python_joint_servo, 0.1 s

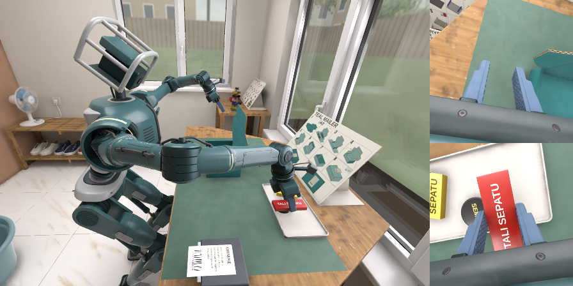R joints 109 44 -119 72 -83 62 -150, 628 -340 857, 35 -2 -94, -6 -100 0, 39. L joints 118 66 -94 116 -97 81 -131, 490 288 1004, 56 -1 -83, -2 -100 0, 32. Torso joints 258. Base. Camera 292 -807 1329, 13 89 -44, 99 -13 3
right.servo_j([1.895, 0.774, -2.073, 1.262, -1.447, 1.075, -2.623])
right.gripper.move(0.039)
left.servo_j([2.051, 1.155, -1.648, 2.020, -1.689, 1.418, -2.280])
left.gripper.move(0.032)
torso.move(0.258)
base.move(0.000, 0.000, 0.000)

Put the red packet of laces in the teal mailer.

right.servo_j([2.003, 0.828, -2.088, 1.543, -1.519, 1.132, -2.407])
right.gripper.move(0.037)
